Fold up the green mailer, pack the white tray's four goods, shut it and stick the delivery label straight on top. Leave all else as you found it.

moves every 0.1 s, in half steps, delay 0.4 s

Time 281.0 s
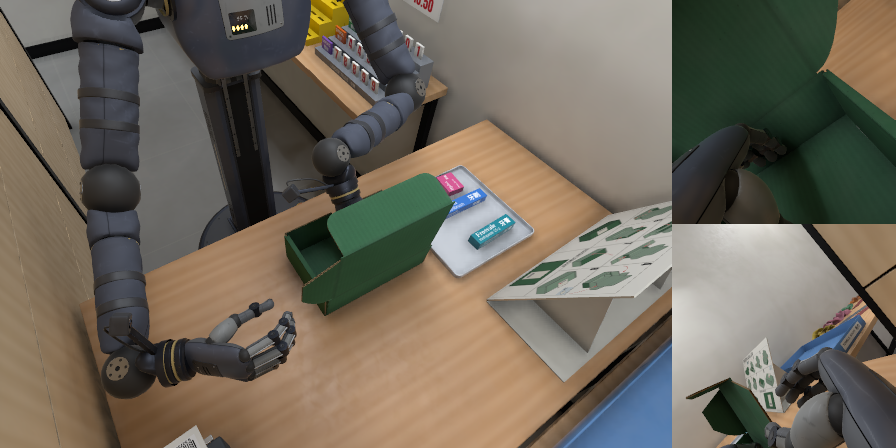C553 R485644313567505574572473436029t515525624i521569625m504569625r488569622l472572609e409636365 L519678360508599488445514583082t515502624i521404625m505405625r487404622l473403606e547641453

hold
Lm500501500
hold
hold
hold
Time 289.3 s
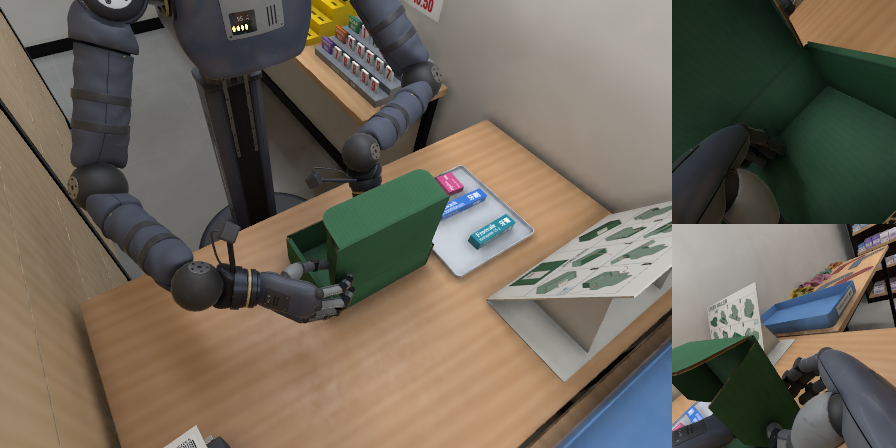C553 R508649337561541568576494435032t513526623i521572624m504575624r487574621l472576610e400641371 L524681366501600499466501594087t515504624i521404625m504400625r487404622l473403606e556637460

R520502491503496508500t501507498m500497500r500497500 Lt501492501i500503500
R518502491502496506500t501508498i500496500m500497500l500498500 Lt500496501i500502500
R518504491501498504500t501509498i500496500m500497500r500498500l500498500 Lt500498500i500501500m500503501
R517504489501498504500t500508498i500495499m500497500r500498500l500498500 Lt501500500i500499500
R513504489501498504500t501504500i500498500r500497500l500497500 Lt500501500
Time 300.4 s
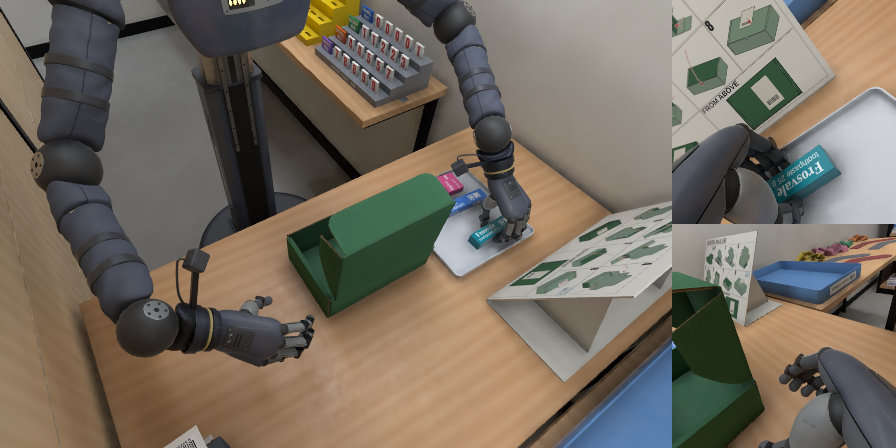C553 R487657321534569564588500453064t515507624i521587626m504586625r487587621l472589609e400619361 L596680384500600500444500583027t515476625i521434626m504434626r487435622l472433609e573613483

Lt499489497i500507498m500504499r500502500l500501500
hold
hold
Lr501503499
L500494500
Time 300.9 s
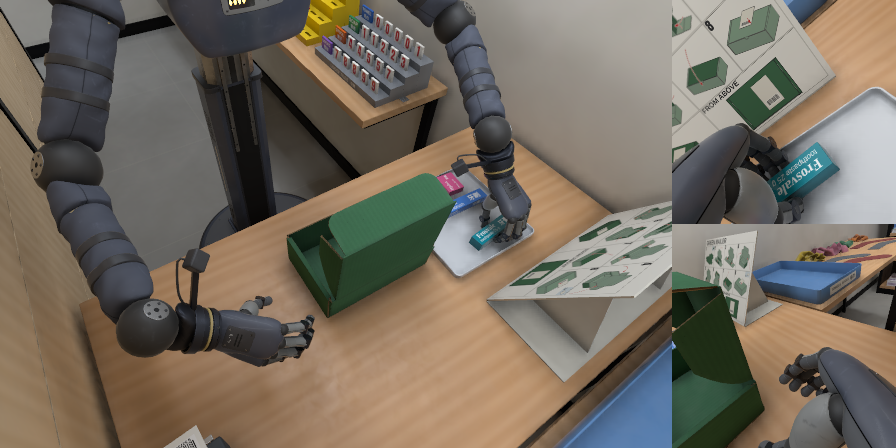C553 R488657321534569564588500453064t515507624i521587626m504586625r487587621l472589609e400619361 L596680384500600500444500583025t516474624i521433625m504434625r487435622l472436609e573613483

L500470500
L497446503
L480442516
L458448532
L436458546e510478552
L422464556
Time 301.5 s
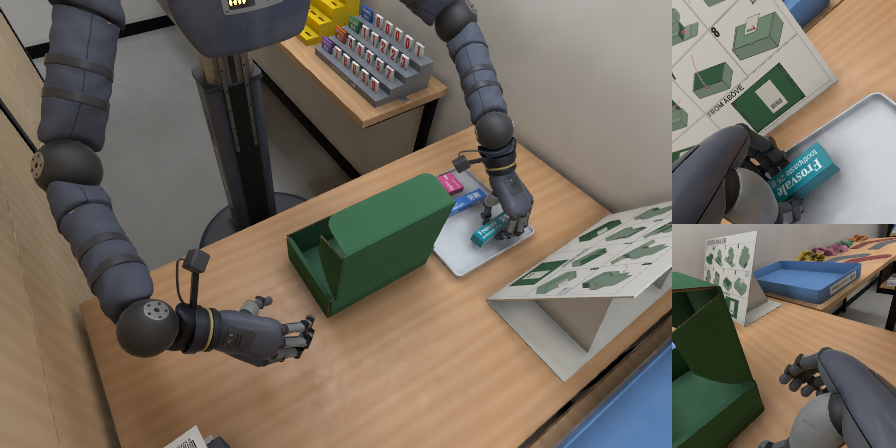C553 R488658321534569564588500453064t515507624i521587626m504586625r487587621l472589609e400619361 L596674384500600500444501583025t516474624i521434625m504434625r488436622l472437609e574611484

L414470556
L410472551501502502500
L409474541
L408478529
L407480501500502500500t498489498r500502499
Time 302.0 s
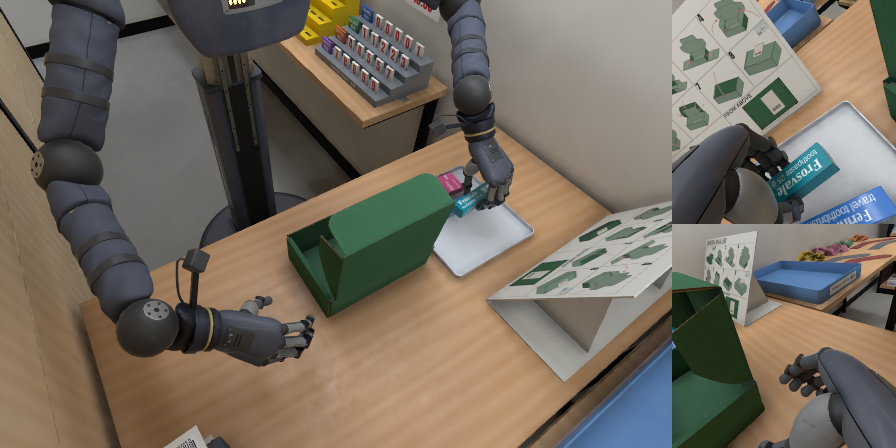C553 R488657321534569564588500453064t515507624i521587626m504586625r487587621l472589609e400619361 L579663397501600499444501583025t516474624i521434625m504434625r488436622l472437609e576606497

L406484476e483542447
L408488457e479548423
L408492446503502501500
L409496441
L412502438500502500500
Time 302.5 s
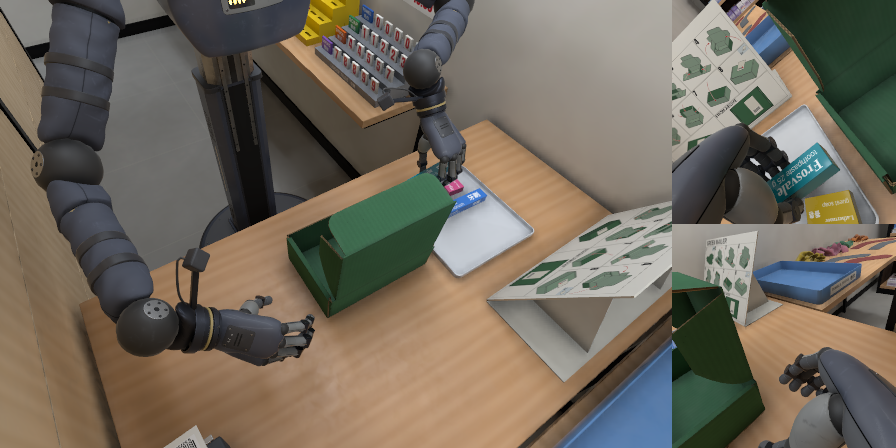C553 R488657321534569564588500453064t515507624i521587626m504586625r487587621l472589609e400619361 L556657402500600499445501583025t516475624i521434625m504435625r488436622l472437609e574608500

L413510436
L416514432e445530411
L425518427
L440526426
L460546448500502500500
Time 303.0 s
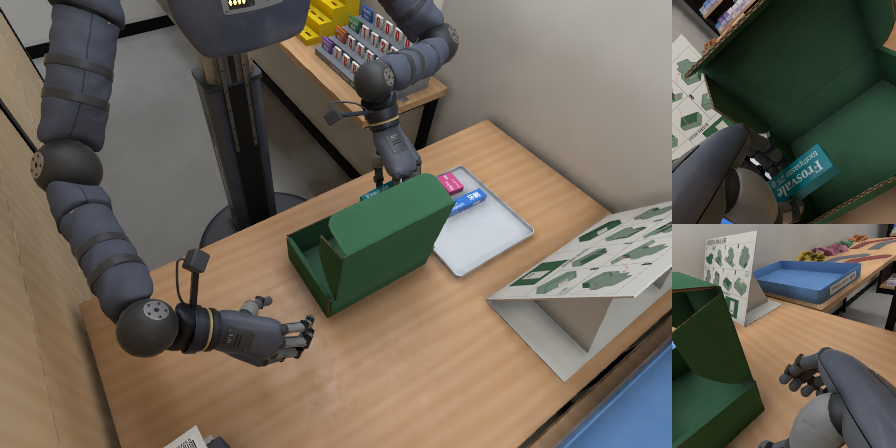C553 R487657321534569564588500453064t515507624i521587626m504586625r487587621l472589609e400619361 L529657385500600500446500584025t515475624i521434625m504435625r488436622l472437609e561624471

L483566476
L496576495e488516513
L501574502e491514516
L503556503e492510513
L501534502e494506508
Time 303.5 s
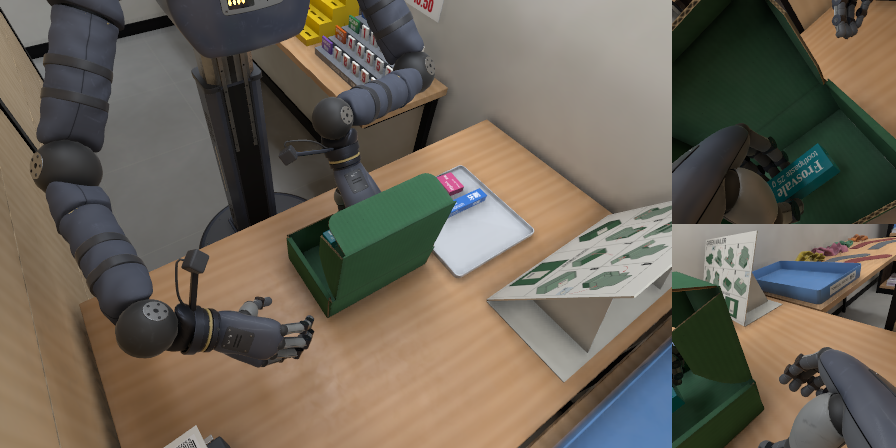C553 R487658321534569564588500453064t515507624i521587626m504586625r487587621l472589609e400619361 L514667369501600500447500584025t515475624i521434625m504435625r488436622l472437609e548629456

L500514500
hold
hold
hold
hold
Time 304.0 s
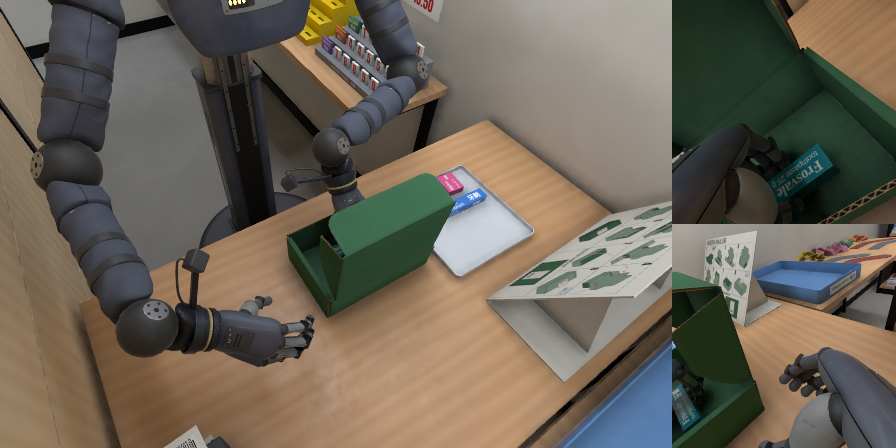C553 R487658321534569564588500453064t515507624i521587626m504586625r487587621l472589609e400619361 L515680369500600500447500584025t515475624i521434625m504435625r488436622l472437609e546632458

hold
L501498502
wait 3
Lt499494499i500503500m500501500r500501500
Lt500501500i500501500m500501500r500501500
Lt500501500i500498500m500498500r500498500l500498500
Lt500502500i500497500m500497500r500497500l500497500
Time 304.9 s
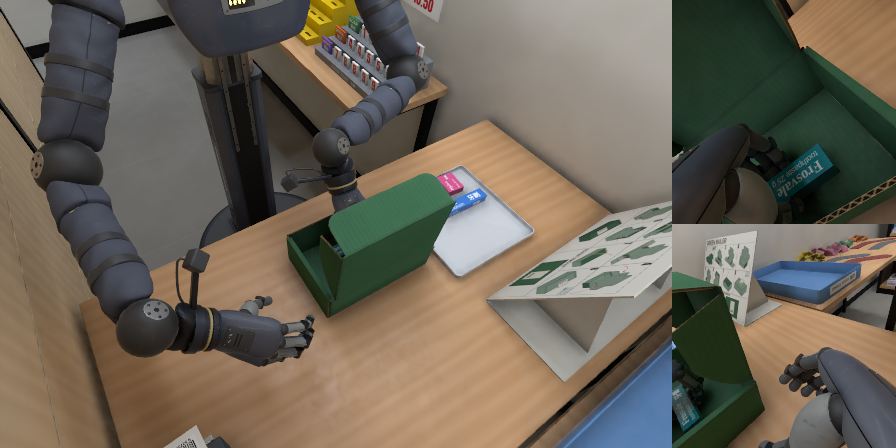C553 R487657321534569564588500453064t515507624i521587626m504586625r487587621l472589609e400619361 L515680369500600500447500584025t515475624i521434625m504435625r488436622l472437609e546632458

Lt500503500i500496500m500496500r500495500l500495500
Li500497500m500496500
Li500498500m500496500r500495500l500491500
L500500500i500498500r500496500
Lt500499500
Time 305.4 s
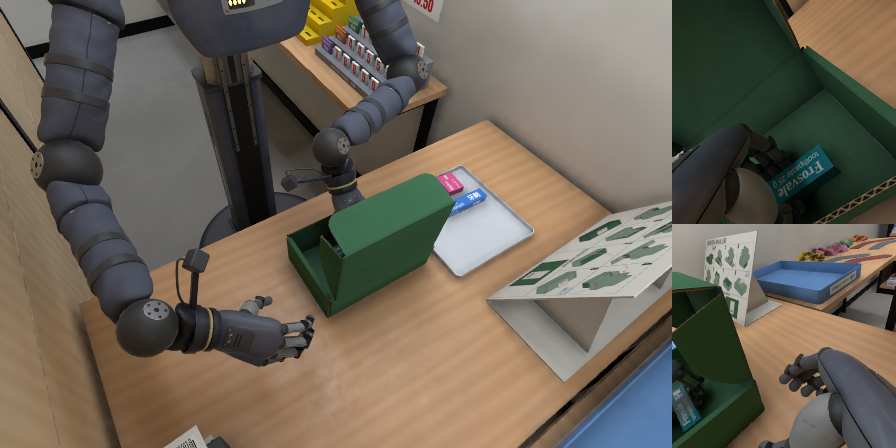C553 R487657321534569564588500453064t515507624i521587626m504586625r487587621l472589609e400619361 L515680369500600500447500584031t515478625i521431625m504432625r487432622l473434609e546632458

hold
L500484500
L501458497
L503430497
L502408499e518478479
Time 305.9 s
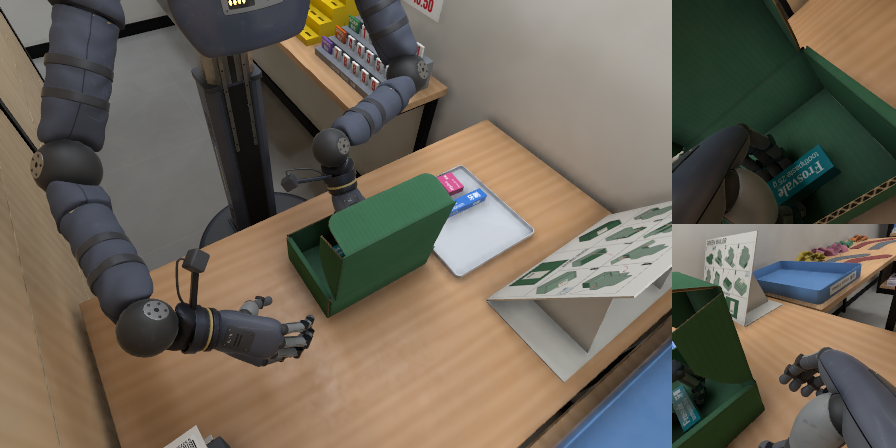C553 R487657321534569564588500453064t515507624i521587626m504586625r487587621l472589609e400619361 L515680369500600500447500584036t515479625i521428625m504428625r487427622l473425609e546632458

L510416516t500503500i500497500m500497500r500497500l500497500e525478493
L526444542e535486526
L548470563e547488555
L566482572i500499500e557482577
L579486572e559472587
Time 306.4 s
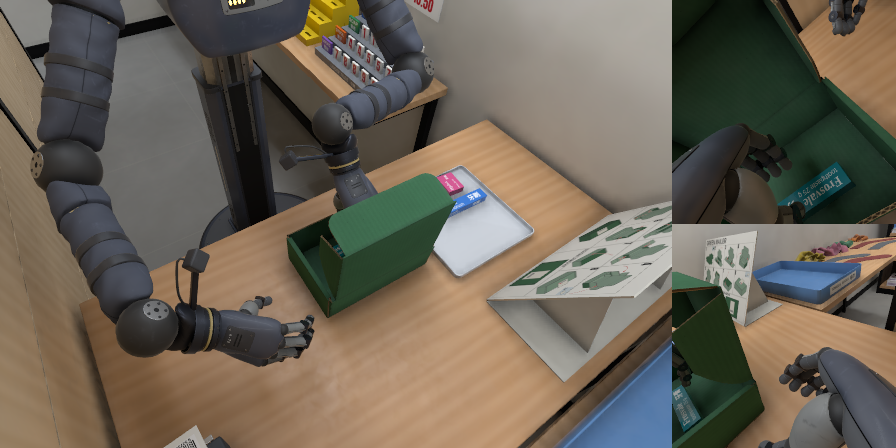C553 R487657321534569564588500453064t515507624i521587626m504586625r487587621l472589609e400619361 L515663369500600499447501585036t515479625i521428625m504427625r487427622l473425609e549629456

L584488568500502500500e556464592
L586492563e553458594
L587500560e546450594
L591506552
L595514545500502500500
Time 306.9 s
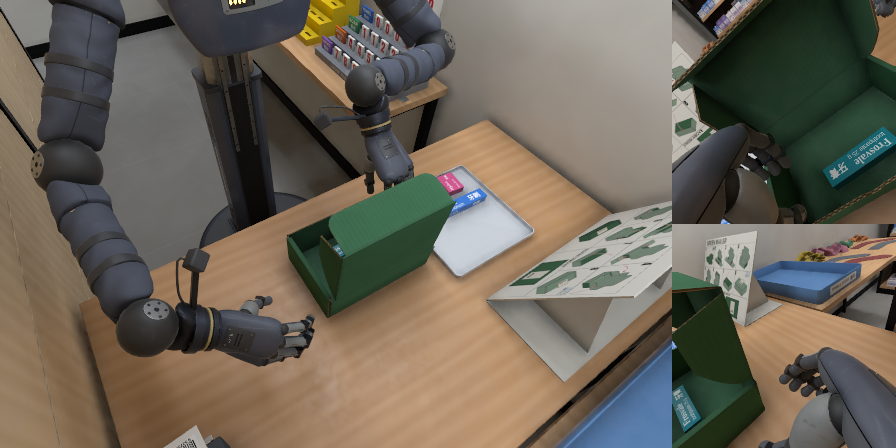C553 R488657321534569564588500453064t515507624i521587626m504586625r487587621l472589609e400619361 L534656389500600499447501585041t515482625i521425625m504425625r487424622l473422609e565621477

L598524535
L597532522500502500500
L595542511500502500500
L590554497500502500500
L568546493
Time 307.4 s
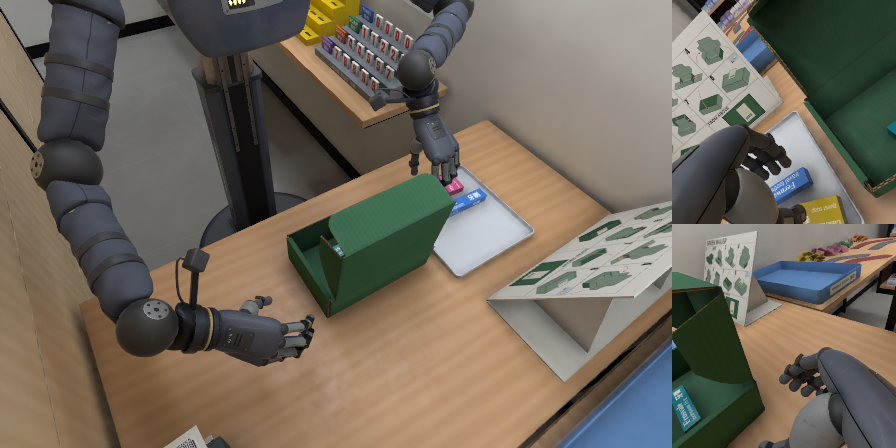C553 R487657321534569564588500453064t515507624i521587626m504586625r487587621l472589609e400619361 L557658401500600499448501586041t515482625i521425625m504425625r487424622l473422609e574610496

L530520496
hold
L498498501
hold
hold
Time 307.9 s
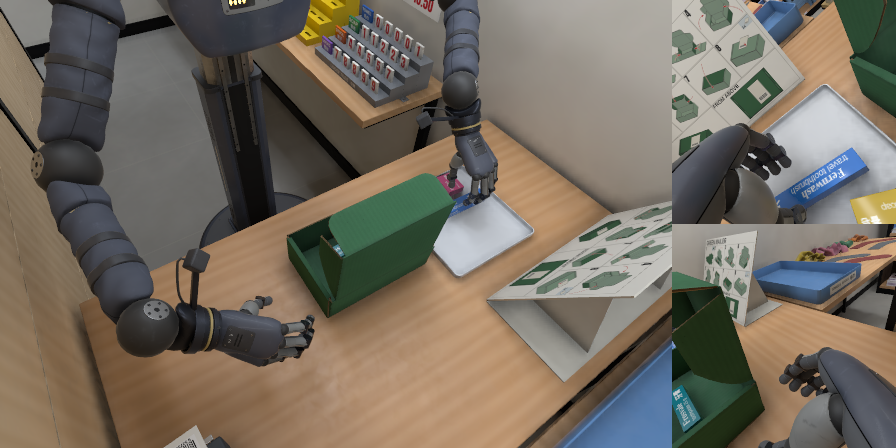C553 R488658321534569564588500453064t515507624i521587626m504586625r487587621l472589609e400619361 L579669402500600500450500586041t515482625i521425625m504425625r487424622l473422609e576604503

hold
L500502500
hold
hold
hold
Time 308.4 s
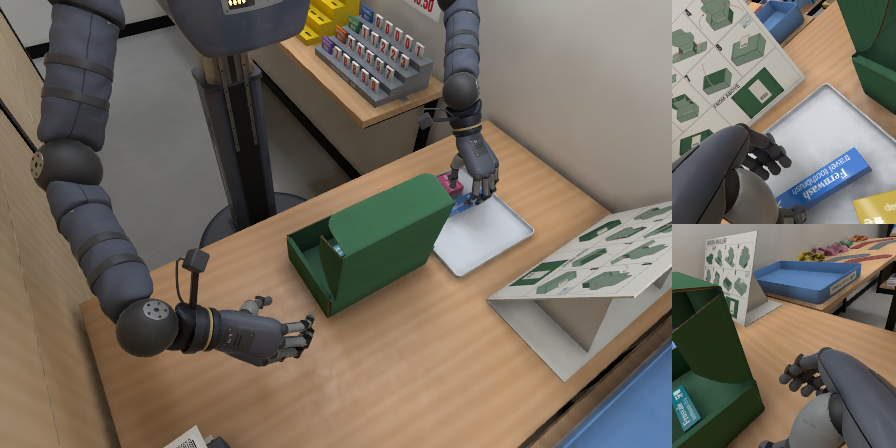C553 R488657321534569564588500453064t515507624i521587626m504586625r487587621l472589609e400619361 L579669402500600499449501586041t515482625i521425625m504425625r487424622l473422609e576604503

L500532500
L497560499
L497556499
L500534500e495510493
L500514500
L500504500
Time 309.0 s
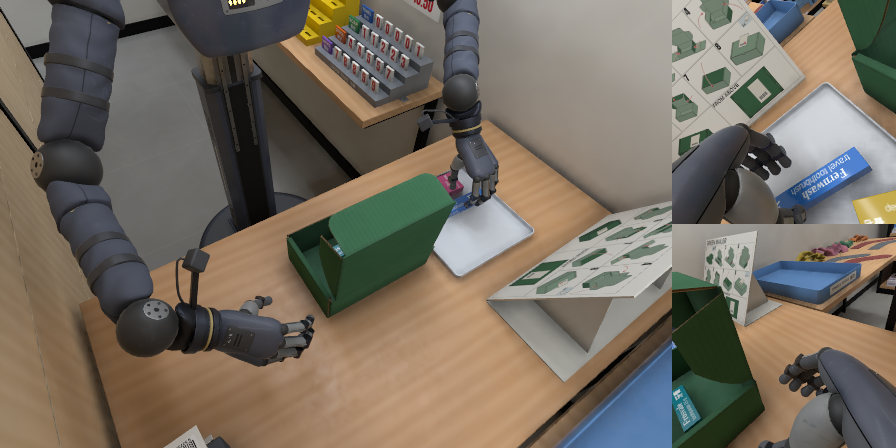C553 R487657321534569564588500453064t515507624i521587626m504586625r487587621l472589609e400619361 L579674402500600500449500586041t515482625i521425625m504425625r487424622l473422609e574608502

hold
hold
Lt500495500i500504500m500504500r500505500l500504500
Lt500494500i500505500m500505500l500505500
Lt500494500i500505500m500505500r500506500l500505500
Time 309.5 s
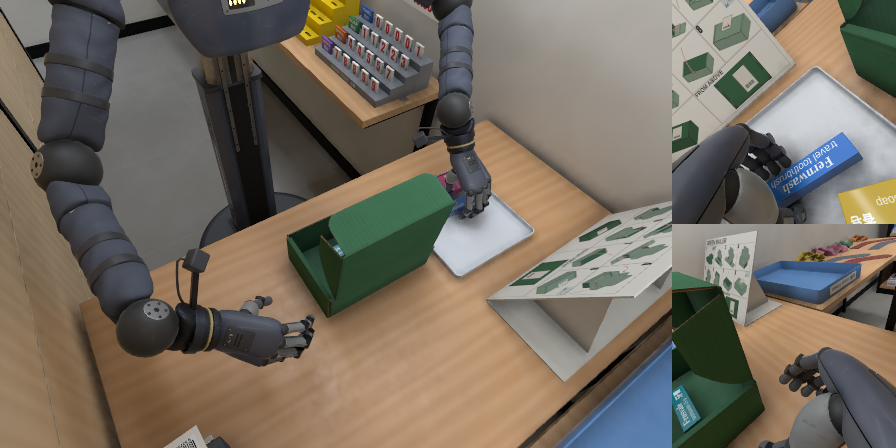C553 R488657321534569564588500453064t515507624i521587626m504586625r487587621l472589609e400619361 L579681402500600499449500586041t515482625i521425625m504425625r487424622l473422609e573609501

Lt500495500i500505500m500505500r500506500l500505500
Lt500495500i500505500m500505500r500506500l500505500
Lt500495500i500505500m500505500r500506500l500505500
Lt499500500i500505500m500505500r500506500l500505500
Lt500496499i500501500m501500500r500501499l500505500
Lt500491497i500502499m500500499r500502499
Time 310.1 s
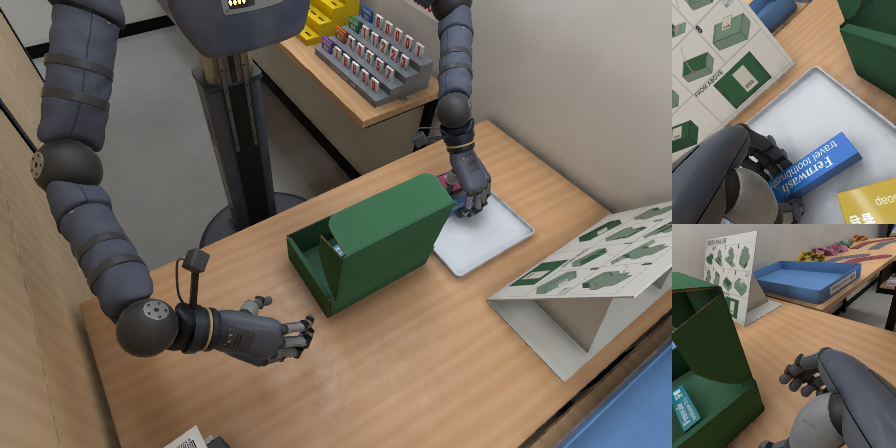C553 R487657321534569564588500453064t515507624i521587626m504586625r487587621l472589609e400619361 L579681402500600499449501586027t515474625i521432625m504432625r487432622l473429609e573609501

Lt501485496i500503498m500500499
Li499506498m500503499
hold
Lt499489497
hold
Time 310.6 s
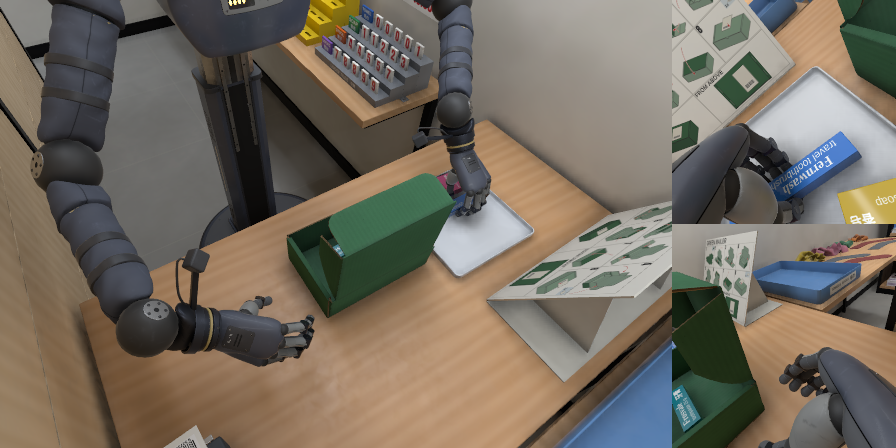C553 R487657321534569564588500453064t515507624i521587626m504586625r487587621l472589609e400619361 L579680402500600499449500586024t516474625i521434626m504434625r487435622l473436609e573609501

hold
L500472500
L496444501
L480432503
L457432505
L433436503
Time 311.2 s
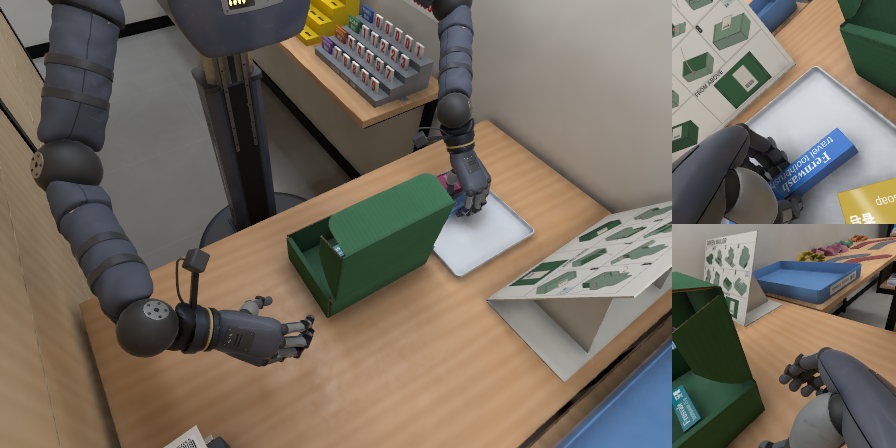C553 R488657321534569564588500453064t515507624i521587626m504586625r487587621l472589609e400619361 L579681402500600499449501586023t516472624i520433625m504434625r487435622l473436609e573609501

L419446499502498499500
L411458489
L409468477500498500500e489534451
L407480465
L410488456501498502500
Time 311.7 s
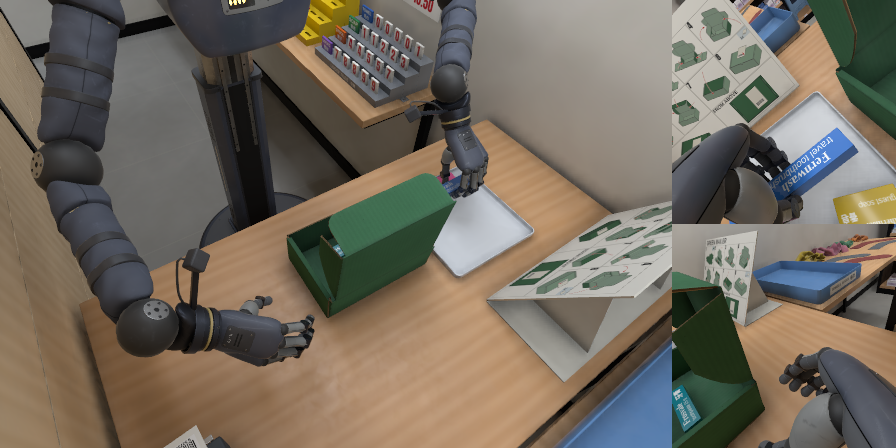C553 R488657321534569564588500453064t515507624i521587626m504586625r487587621l472589609e400619361 L568662403500600499449501586023t516472624i520433625m504434625r487435622l473436609e575606502

L412494449
L416500443t498489498r501503499
L417506441e453540411
L421512439500498500500e450532414
L435514430497498497500e449524418
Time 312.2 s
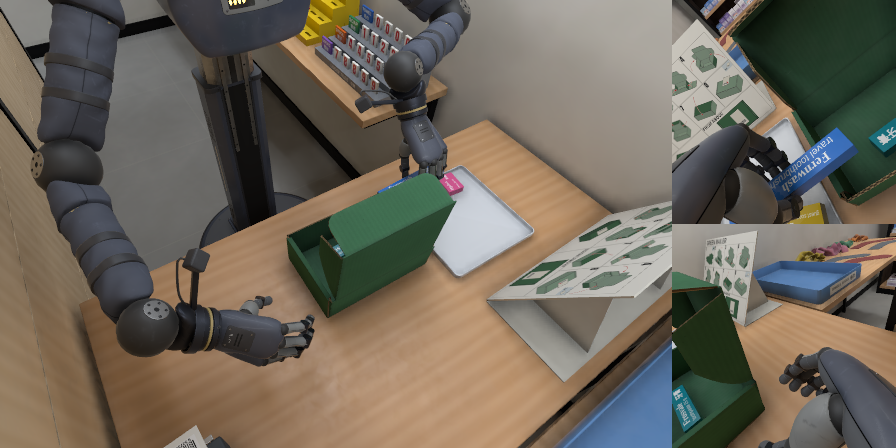C553 R488657321534569564588500453064t515507624i521587626m504586625r487587621l472589609e400619361 L543656395500600500447500585023t516472624i520433625m504434625r487435622l473436609e568618484

L448516421494500496500
L469518413492500496500
L487526416490500497500
L503546437492500496500
L511566466
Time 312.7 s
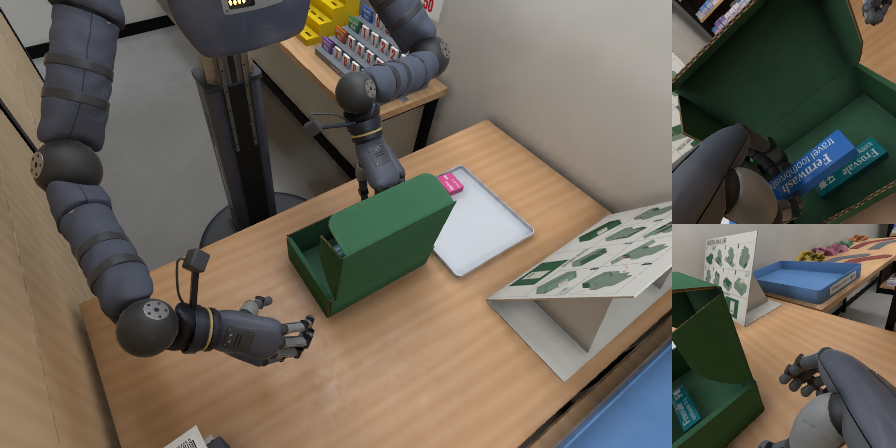C553 R487657321534569564588500453064t515507624i521587626m504586625r487587621l472589609e400619361 L522658376501600499446502584023t515472625i520434625m504434625r488436622l473436609e555627460

L512574485e489510504
L510568492e492508507
L506550498e492508507
L501530502e494506506
L501514502e497504503
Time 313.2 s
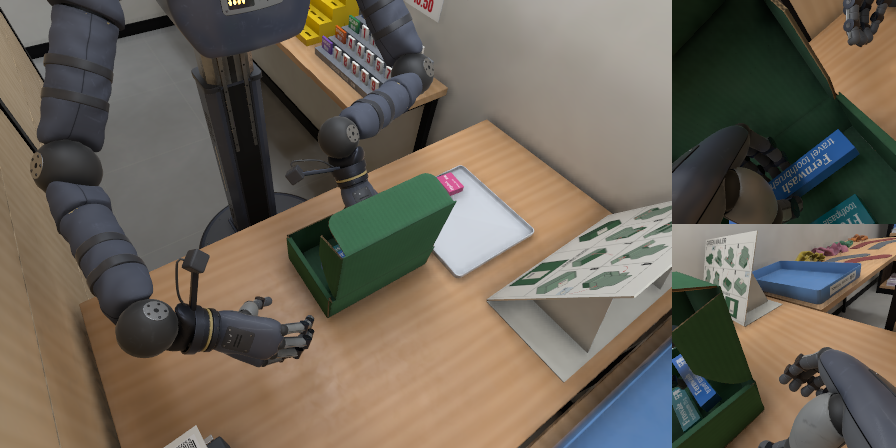C553 R487658321534569564588500453064t515507624i521587626m504586625r487587621l472589609e400619361 L520671359504600494447507584023t515472625i520434625m504434625r488436622l473436609e547629453

hold
hold
hold
hold
hold
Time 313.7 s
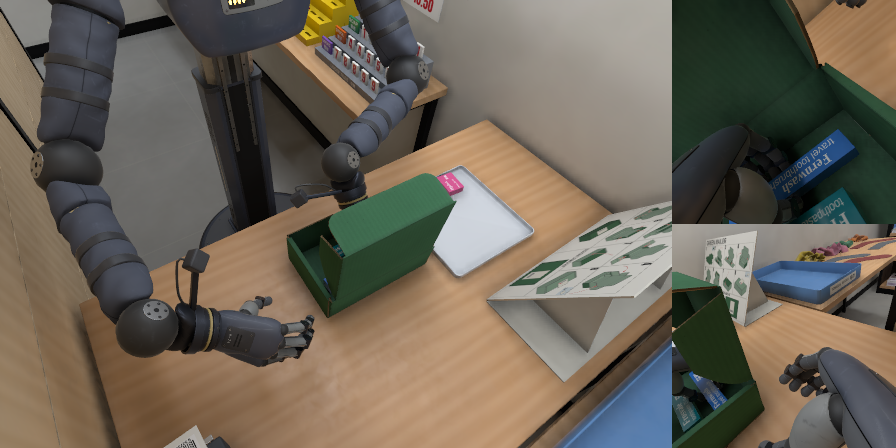C553 R487658321534569564588500453064t515507624i521587626m504586625r487587621l472589609e400619361 L521680359504600494447508584023t515472625i520434625m504434625r488436622l473436609e546630454

L500498500
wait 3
Lt499494498i500503499m500501499r500501500
Lt500501500i500501500m500501500r500501500
Lt500501500i500498500m500498500r500498500l500498500
Lt500502500i500497500m500497500r500497500l500497500
Lt500503500i500496500m500496500r500496500l500495500
Lt500505500i500496500m500496500r500494500l500491500
Lt500504500i500498500
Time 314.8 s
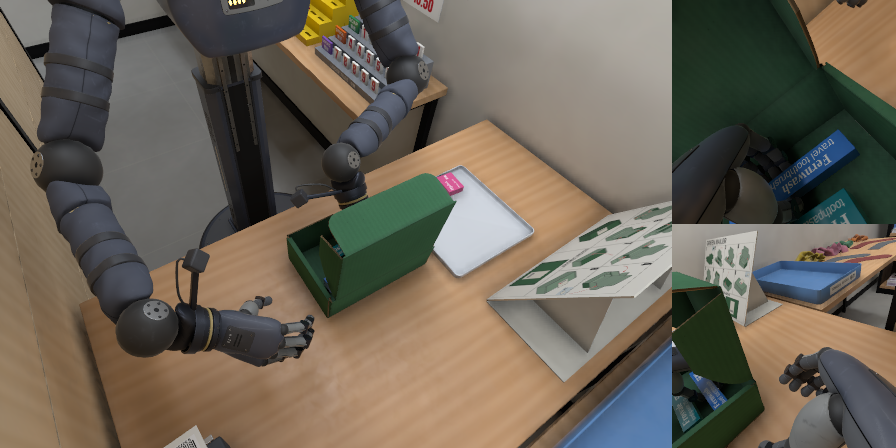C553 R487657321534569564588500453064t515507624i521587626m504586625r487587621l472589609e400619361 L521680359504600493447508584026t515474625i520433625m504434625r487435622l473436609e546630454

Lt500502500
hold
hold
L501486502
L499460504t500499499
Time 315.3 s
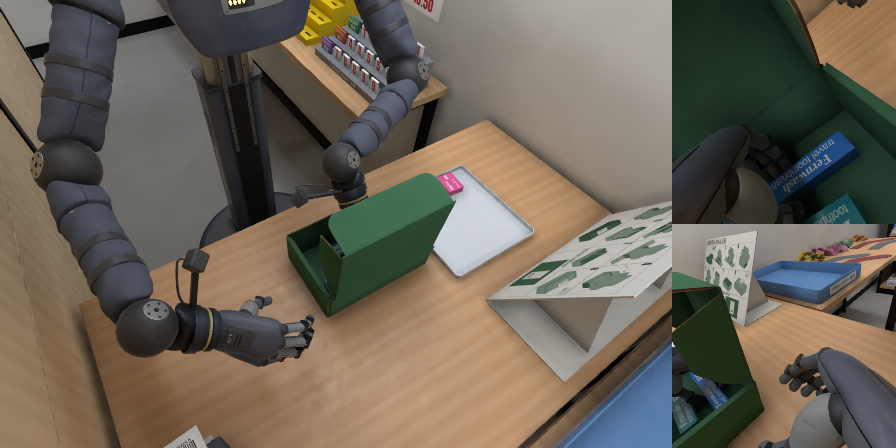C553 R487657321534569564588500453064t515507624i521587626m504586625r487587621l472589609e400619361 L521680359504600493447508584035t515478625i521428625m504428625r487428622l473426609e546630454

L496434508
L491416516e518484491
L488420532503496501500t500509500i500492500m500492500r500492500l500492500e518486498
L489442553505490502500t500513500i500487500m500487500r500488500l500490500e513498512
L498466573506486504500e513506531
L517482588506484504500t500506500m500495500l500496500e520508550
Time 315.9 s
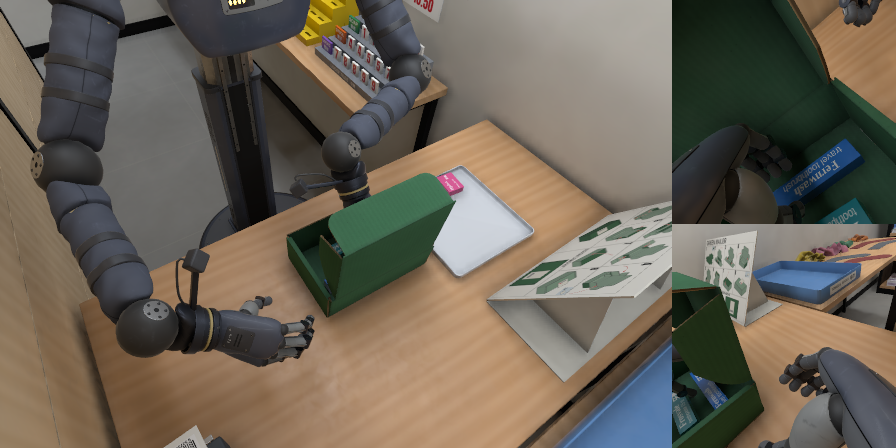C553 R487657321534569564588500453064t515507624i521587626m504586625r487587621l472589609e400619361 L521670360504600493446508584034t515478624i521428625m504428625r487428622l473426609e549628453

L537488586506478504500l500497500e525504557
L554490572506472504500e523500553
L564492560505468502500e521496548
L568494552503466501500e521494546
L566494548500464500500
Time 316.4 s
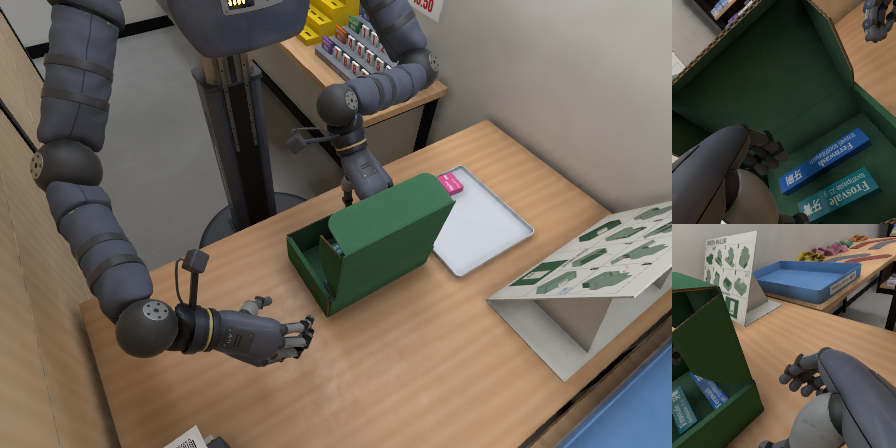C553 R487657321534569564588500453064t515507624i521587626m504586625r487587621l472589609e400619361 L521657378502600497437503578059t515490624i521416625m504416625r487416622l473415609e554628463

L566496547500464500500
L565502540502464499500
L563504535502466499500
L564506530500466500500
L563508528500464500500e509492520
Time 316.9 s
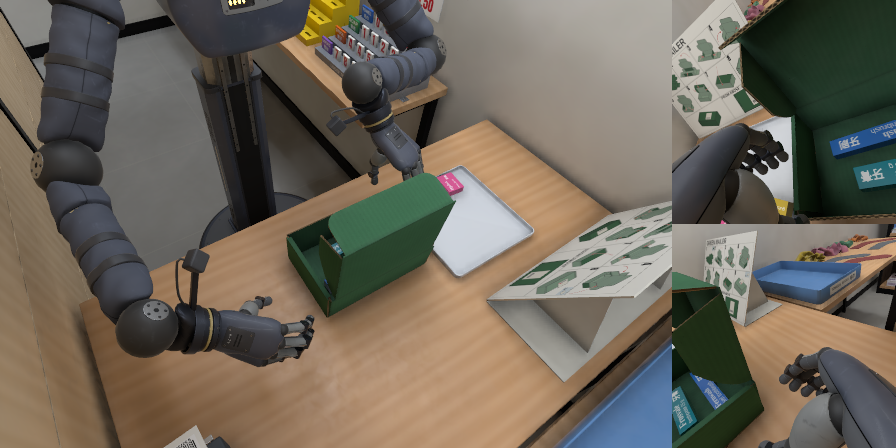C553 R487657321534569564588500453064t515507624i521587626m504586625r487587621l472589609e400619361 L537655392500600499418500557060t515491624i521416625m504416625r487416622l473413609e558627474

L559510528500464500500
L555510529501464497500
L549512529502464499500
L543512531500464500500
L541516532500466500500
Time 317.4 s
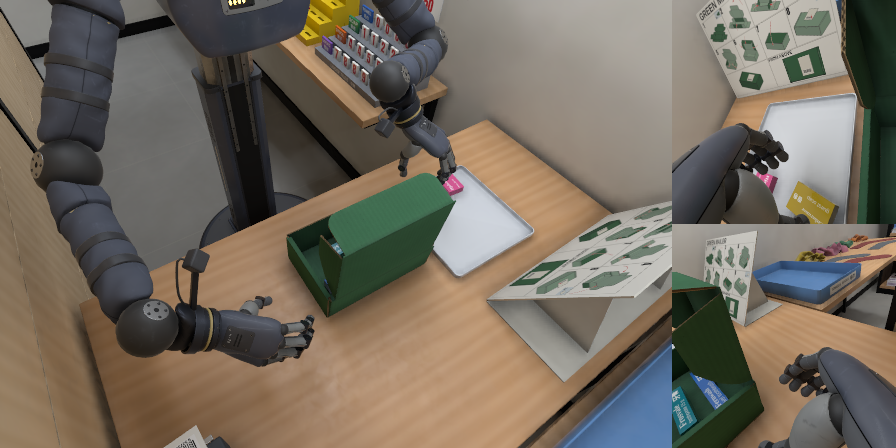C553 R487657321534569564588500453064t515507624i521587626m504586625r487587621l472589609e400619361 L557657403500600499403500523060t515491624i521416625m504416625r487416622l473413609e561626483

L539522533500466500500
L537524531500464500500e501498510
L534526530502464499500e517484507
L533528526501466497500e527474503
L531530527500466500500e525478504
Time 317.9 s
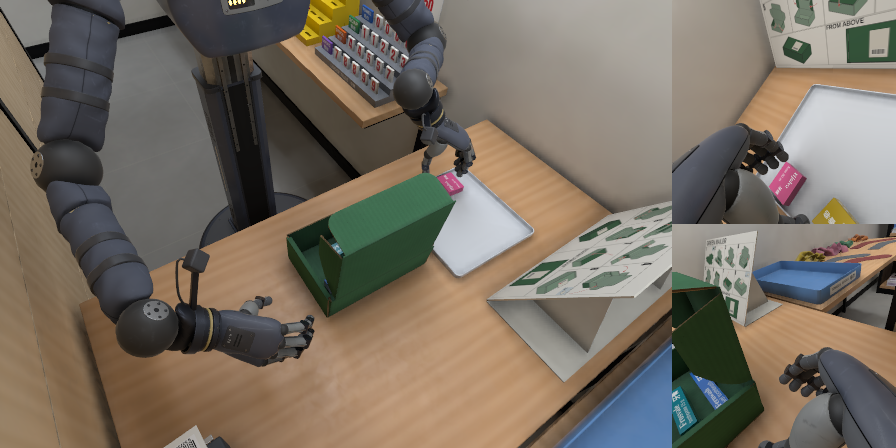C553 R487657321534569564588500453064t515507624i521587626m504586625r487587621l472589609e400619361 L569661411500600499401500489060t515491624i521416625m504416625r487416622l473413609e560627487

L523522522500472500500e514486503
L508510512e504496501
Le502498499
L498500501500500500500
hold
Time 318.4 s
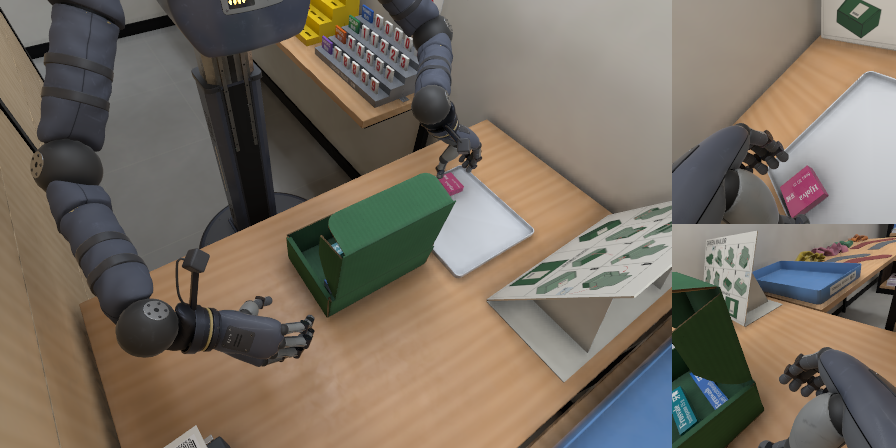C553 R488658321534569564588500453064t515507624i521587626m504586625r487587621l472589609e400619361 L578668419500600500409500459060t515491624i521416625m504416625r487416622l473413609e564623488

hold
hold
hold
L499500498
hold
hold
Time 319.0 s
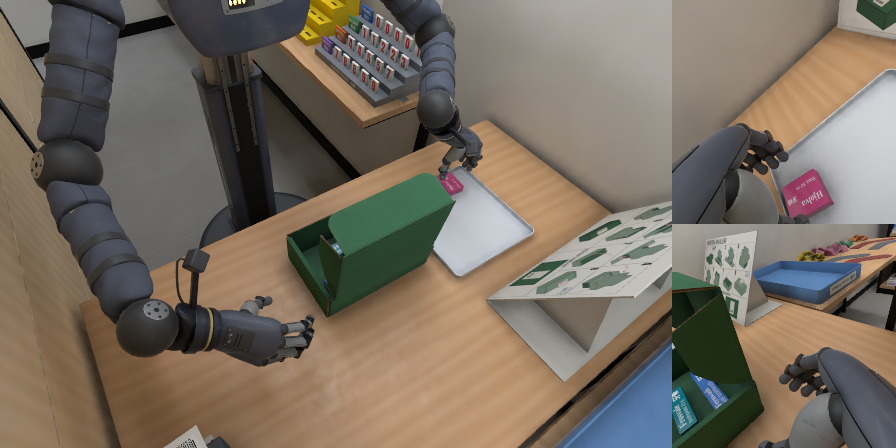C553 R488657321534569564588500453064t515507624i521587626m504586625r487587621l472589609e400619361 L579669420500600500411500454060t515491624i521416625m504416625r487416622l473413609e565623489

hold
L498532501
L499560503
L499554503
L498534501
L500516500
hold
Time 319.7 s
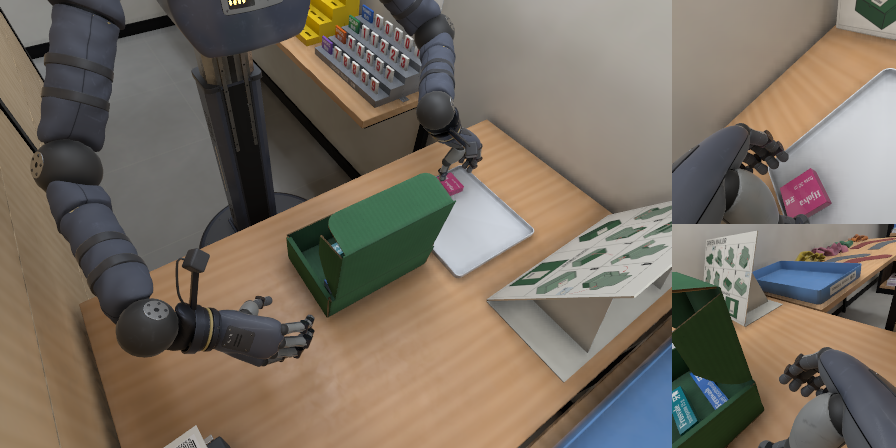C553 R487657321534569564588500453064t515507624i521587626m504586625r487587621l472589609e400619361 L579672420500600500411500454060t515491624i521416625m504416625r487416622l473413609e564623488

hold
Lt500494500i500504500m500504500r500504500l500504500
Li500505500m500505500r500505500l500505500
Lt500494500i500505500m500505500r500505500
Lt500496500i500505500m500505500r500505500l499504500
Lt500496500i500505500m500505500r500505500l499504500
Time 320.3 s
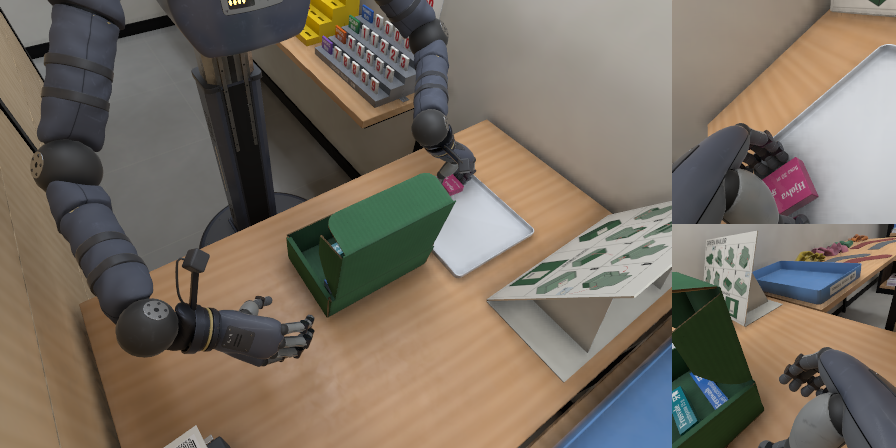C553 R487657321534569564588500453064t515507624i521587626m504586625r487587621l472589609e400619361 L579680420500600500411500454060t515491624i521416625m504416625r487416622l473414609e562626489

Lt500496500i501505500m500505500r500506500l500504500
Li501505500m500505500r500506500l500505500
Lt500501500i500501500m501500500r500506500l500505500
Lt500496500m500500499r500501499l500505500
Lt500490499i500502500m500501500r500502499
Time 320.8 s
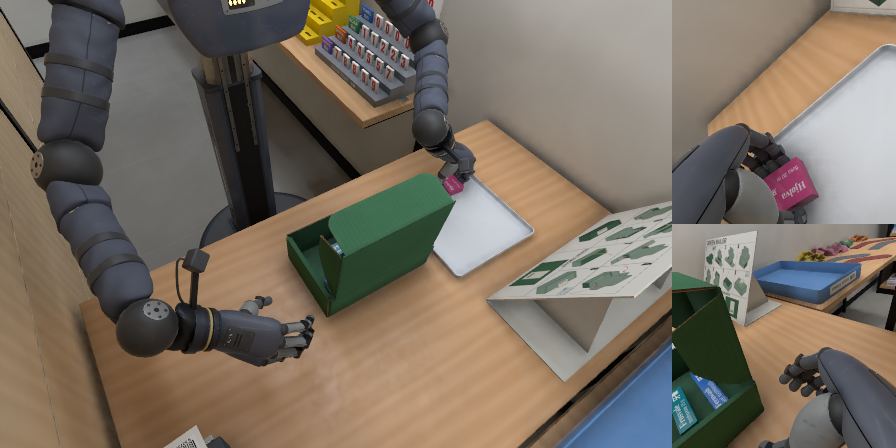C553 R487657321534569564588500453064t515507624i521587626m504586625r487587621l472589609e400619361 L579680420500600500411500454043t515483624i521424625m504424625r487424622l472422609e562626489

Lt500487498i500505499m500503499r500503499l500501500
Lt500489498r500502499
Lt499489498i500508499m500505499r501503499l500502500
Li500507499
Lr500502500
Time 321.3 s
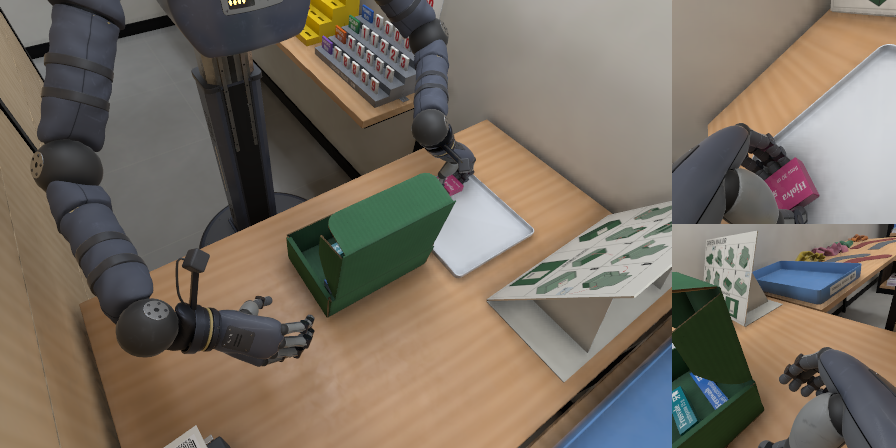C553 R487657321534569564588500453064t515507624i521587626m504586625r487587621l472589609e400619361 L579680420500600500411500454041t516482624i521425625m504426625r487427622l473428609e562626489

L498496501m500503499
L500472500
L500446500500502500500
L494442494500516500500
L485450488500530500500e524476506
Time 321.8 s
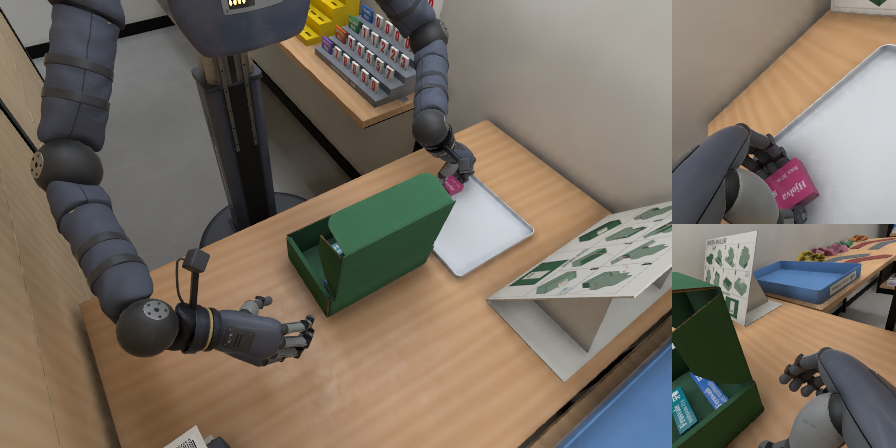C553 R487657321534569564588500453064t515507624i521587626m504586625r487587621l472589609e400619361 L579680420500600500411500454040t516482624i521426625m504427625r487428622l473430609e562626489

L475456479500536500500e522476501
L468458469500536500500
L459464464500536500500
L454468459500538500500
L451474458500538500500
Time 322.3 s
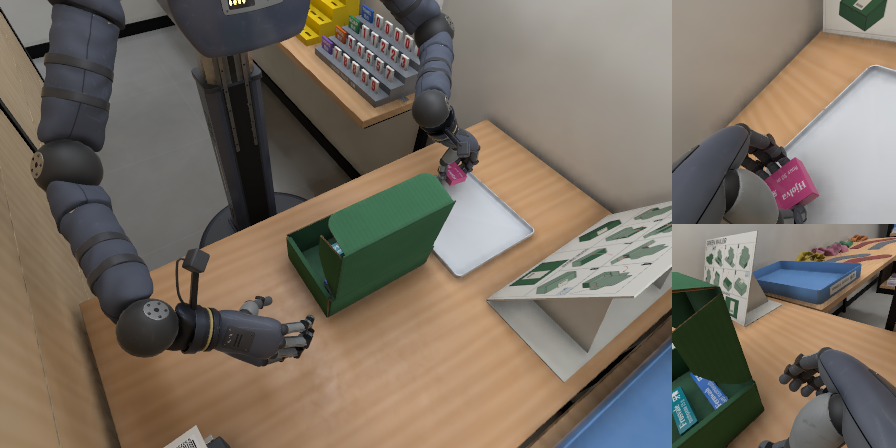C553 R487657321534569564588500453064t515507624i521587626m504586625r487587621l472589609e400619361 L576668419500600500405500468040t516482624i521426625m504427625r487428622l473430609e566621490

L450480461500538500500
L449486465500536500500
L446486468500536500500e503498478
L439490471501538502500e501498478
L435492472499538503500e496502476
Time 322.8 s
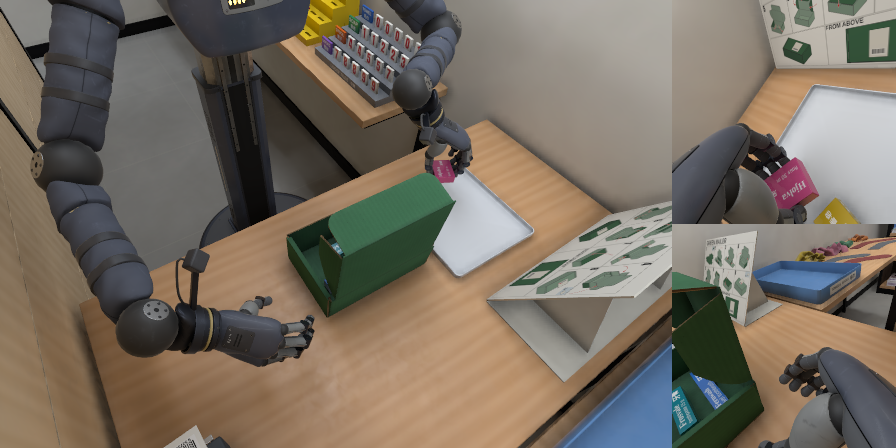C553 R487657321534569564588500453064t515507624i521587626m504586625r487587621l472589609e400619361 L564659408501600500400501503040t516482624i521426625m504427625r487428622l473430609e567620483

L434492470498536501500e492506473
L432494465500536500500e490506465
L433500460500538500500
L434502453500538500500
L434506452500536500500
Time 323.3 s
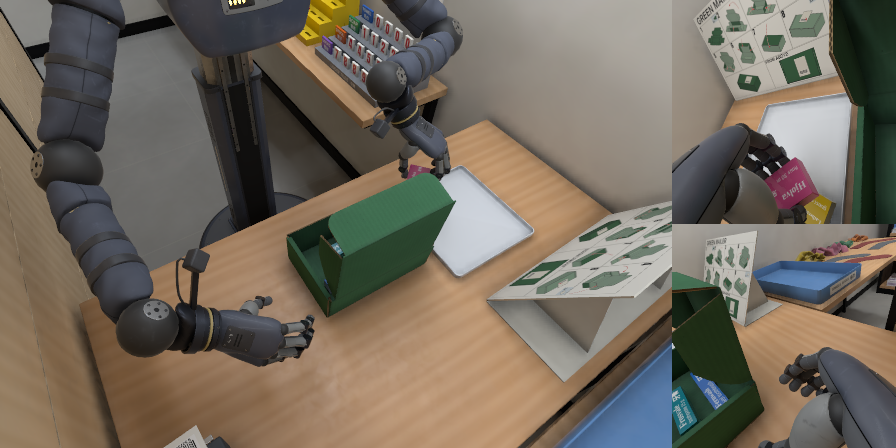C553 R487657321534569564588500453064t515507624i521587626m504586625r487587621l472589609e400619361 L550656400500600500406500535040t516482624i521426625m504427625r487428622l473430609e567620478

L430508447500536500500
L428510441500530500500e473504442
L429512432498524501500e466502434
L434512422499520503500e458504430
L441512417501516502500e453502430
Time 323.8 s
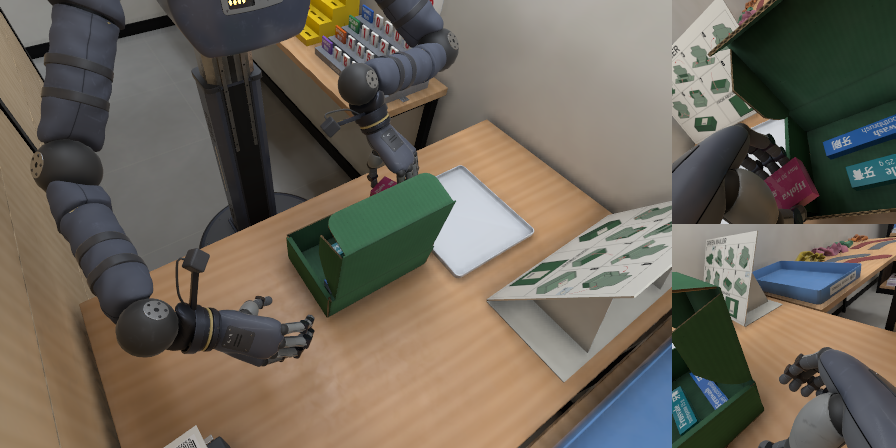C553 R488657321534569564588500453064t515507624i521587626m504586625r487587621l472589609e400619361 L529656387501600500427501568040t516482624i521426625m504427625r487428622l473430609e561623464

L456520424500514500500e459498445
L474530439498512501500e470496464
L491552463498508501500e481506488
L502566482e487514505
L507556495
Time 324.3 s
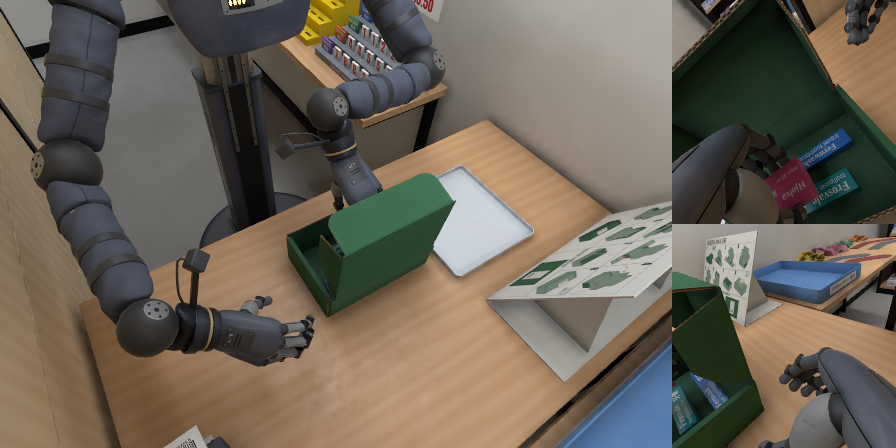C553 R487658321534569564588500453064t515507624i521587626m504586625r487587621l472589609e400619361 L513659369500600500441500581040t516482624i521426625m504427625r487428622l473430609e552623449

L504534501
L501514502
L501504502
hold
hold
